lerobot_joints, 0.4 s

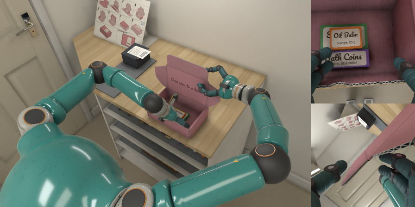R joints 122 70 -106 79 19 48 -60, 638 -84 228, 18 96 -21, -70 -2 -71, 48, tips 0 -33 145, 12 32 146, -12 32 146. L joints 107 37 -73 111 -125 92 1, 514 -27 58, 50 -5 -86, -9 -100 0, 93, tips 0 55 146, 12 -54 147, -12 -54 147. Torso joints 384. Base. Camera -26 -443 913, 48 47 -74, 62 -78 -10
{"right_j1.pos": 121.7, "right_j2.pos": 69.6, "right_j3.pos": -105.7, "right_j4.pos": 79.2, "right_j5.pos": 19.2, "right_j6.pos": 48.1, "right_j7.pos": -59.9, "right_grip.pos": 38, "right_thumb_x.pos": 0.0, "right_thumb_y.pos": -33.3, "right_thumb_z.pos": 145.3, "right_index_x.pos": 11.5, "right_index_y.pos": 31.7, "right_index_z.pos": 146.5, "right_middle_x.pos": -11.5, "right_middle_y.pos": 31.5, "right_middle_z.pos": 146.2, "left_j1.pos": 107.2, "left_j2.pos": 36.7, "left_j3.pos": -73.0, "left_j4.pos": 111.2, "left_j5.pos": -124.5, "left_j6.pos": 91.5, "left_j7.pos": 1.5, "left_grip.pos": 73, "left_thumb_x.pos": 0.0, "left_thumb_y.pos": 55.4, "left_thumb_z.pos": 145.7, "left_index_x.pos": 11.5, "left_index_y.pos": -54.4, "left_index_z.pos": 146.9, "left_middle_x.pos": -11.5, "left_middle_y.pos": -54.2, "left_middle_z.pos": 146.7, "t1.pos": 383.7, "forward.pos": 0.0, "left.pos": 0.0, "turn_left.pos": 0.0}

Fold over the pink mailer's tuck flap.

{"right_j1.pos": 114.4, "right_j2.pos": 72.7, "right_j3.pos": -95.5, "right_j4.pos": 83.1, "right_j5.pos": 11.0, "right_j6.pos": 45.9, "right_j7.pos": -92.6, "right_grip.pos": 38, "right_thumb_x.pos": 0.0, "right_thumb_y.pos": -33.6, "right_thumb_z.pos": 145.3, "right_index_x.pos": 11.5, "right_index_y.pos": 31.9, "right_index_z.pos": 146.5, "right_middle_x.pos": -11.5, "right_middle_y.pos": 31.8, "right_middle_z.pos": 146.2, "left_j1.pos": 107.2, "left_j2.pos": 36.7, "left_j3.pos": -72.9, "left_j4.pos": 111.1, "left_j5.pos": -124.3, "left_j6.pos": 91.7, "left_j7.pos": 1.4, "left_grip.pos": 74, "left_thumb_x.pos": 0.0, "left_thumb_y.pos": 56.3, "left_thumb_z.pos": 145.5, "left_index_x.pos": 11.5, "left_index_y.pos": -54.7, "left_index_z.pos": 146.8, "left_middle_x.pos": -11.5, "left_middle_y.pos": -54.7, "left_middle_z.pos": 146.6, "t1.pos": 383.1, "forward.pos": 0.0, "left.pos": 0.1, "turn_left.pos": 0.0}
